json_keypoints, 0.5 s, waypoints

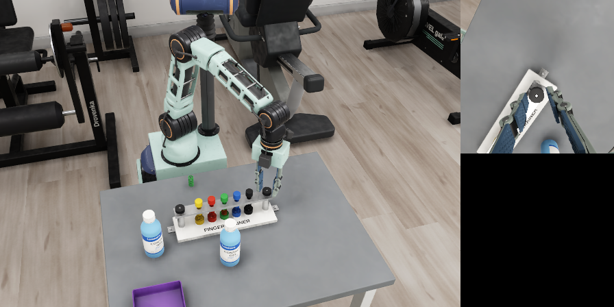R 409 213 1009, 0 0 -100, 66 75 0, 38. Base. Camera 1325 -162 2034, -72 20 -67, 26 97 1
{"arm": {"points": [408.9, 212.4, 1129.3, 389.3, 190.8, 1009.3, 428.1, 234.5, 1009.3]}, "base": [0.0, 0.0, 0.000]}

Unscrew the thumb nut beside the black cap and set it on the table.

{"arm": {"points": [408.2, 212.4, 1129.6, 391.9, 204.1, 1009.6, 424.2, 221.0, 1009.6]}}
